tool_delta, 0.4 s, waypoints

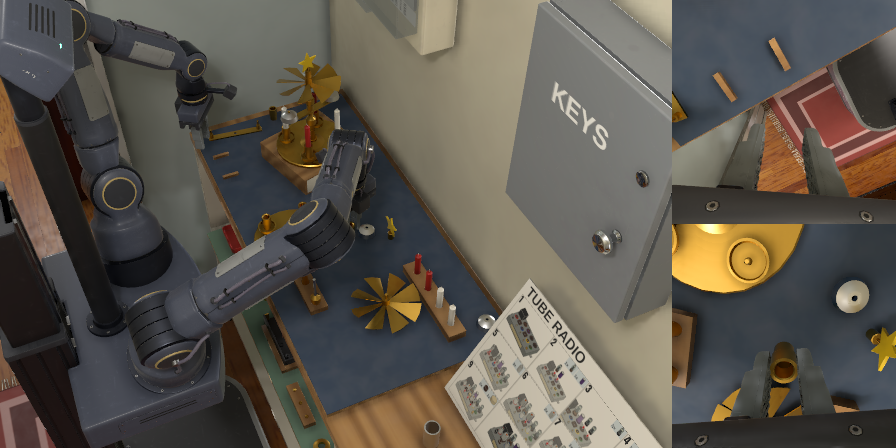R -3 1272 1191, 0 100 -1, 73 0 69, 19. L -351 1251 1465, 0 100 0, -20 0 -98, 30. Base. Camera 1386, -2 73 69, 100 3 0

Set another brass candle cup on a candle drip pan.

R565476522500500500490 L500500500
